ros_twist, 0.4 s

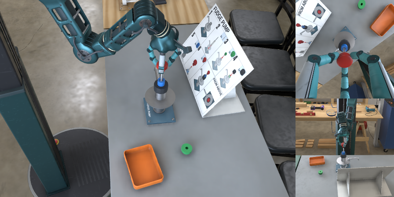R 409 -187 1068, 0 0 -100, -100 -2 0, 34, tips 0 -26 151, 21 12 151, -22 13 151. Base. Camera 58 -888 1817, 25 59 -77, 93 -37 2

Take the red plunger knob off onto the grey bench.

twist: {linear: {x: 0.001, y: 0.000, z: 0.031}, angular: {x: 0.00, y: 0.00, z: 0.00}}
gripper: {position: 0.020}
thumb: {thumb_x: 0.000, thumb_y: 0.000, thumb_z: 0.000}
index: {index_x: 0.000, index_y: 0.000, index_z: 0.000}
middle: {middle_x: 0.000, middle_y: 0.000, middle_z: 0.000}
cmd_vel: {linear: {x: 0.000, y: 0.000}, angular: {z: 0.000}}
